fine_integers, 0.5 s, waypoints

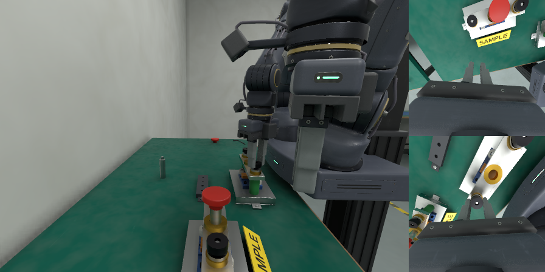R 278 184 119, 0 1 -100, -81 -59 0, 27. L 302 486 217, 0 0 -100, -35 -94 0, 15. Base. Camera 413 696 314, 2 -97 -23, -100 -2 1
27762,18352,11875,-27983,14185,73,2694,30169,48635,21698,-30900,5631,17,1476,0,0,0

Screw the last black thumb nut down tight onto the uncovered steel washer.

27795,18357,11911,-23761,20495,-46,0,30185,48617,21698,-30887,5628,21,1476,3,18,1
